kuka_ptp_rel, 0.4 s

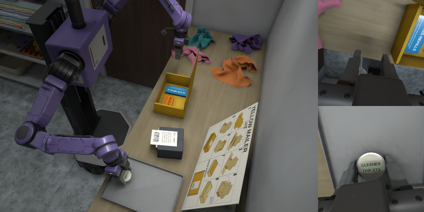R joints 150 115 39 108 -75 -108 40, 417 -537 829, 24 -1 -97, -6 -100 0, 55. L joints 139 23 40 95 -21 -81 61, 520 148 947, 0 0 -100, -6 -100 0, 40. Torso joints 652. Base. Camera 634 -915 1766, -13 63 -76, 98 22 1

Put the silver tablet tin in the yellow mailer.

R: PTP_REL {A1 -0.10, A2 -8.14, A3 6.37, A4 2.64, A5 12.62, A6 -8.59, A7 11.55}
R: GRIP(52.0)
L: PTP_REL {A1 -0.08, A2 -0.03, A3 0.00, A4 -0.08, A5 0.00, A6 0.00, A7 -0.04}
